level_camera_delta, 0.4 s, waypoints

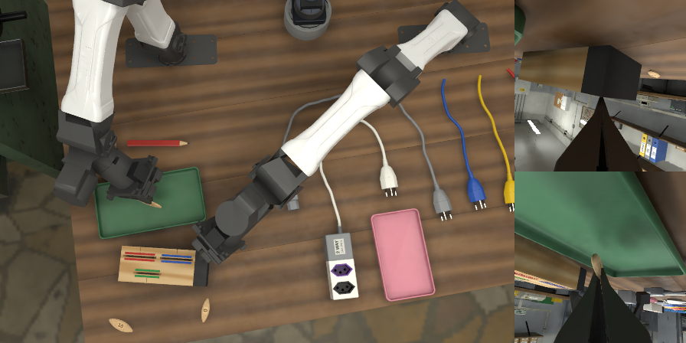R -216 1017 127, 55 74 -39, 30 26 92, 3. L -99 1008 16, -65 48 -59, 67 -1 -75, 0. Camera 1064, 0 98 18, 100 0 0

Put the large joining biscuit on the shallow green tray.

R499500498500500500497 L500500500500501499500
